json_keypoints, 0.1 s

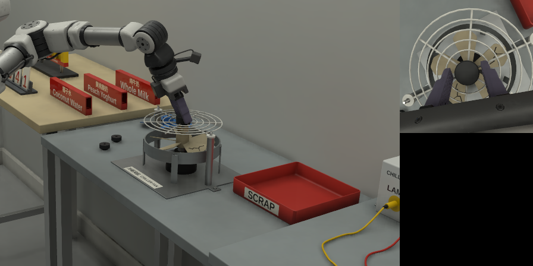R 684 -314 152, 34 -24 -91, -57 -82 0, 46. Camera -665 -1216 667, 80 50 -33, 55 -84 5
{"arm": {"points": [643.1, -285.8, 261.2, 702.9, -287.1, 152.1, 665.4, -341.1, 152.1]}}

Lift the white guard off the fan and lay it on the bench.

{"arm": {"points": [643.1, -285.5, 261.5, 697.2, -295.2, 152.4, 671.1, -332.8, 152.4]}}
